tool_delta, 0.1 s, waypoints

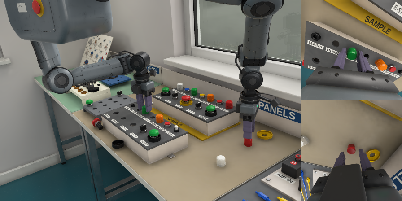R 309 549 969, 0 100 0, 46 0 89, 45. L -76 511 1191, -1 100 -1, 73 0 -68, 36. Base. Camera 601, -4 37 93, 100 10 0

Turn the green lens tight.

R500499500500500501500 L500500500500500397500 B501500500
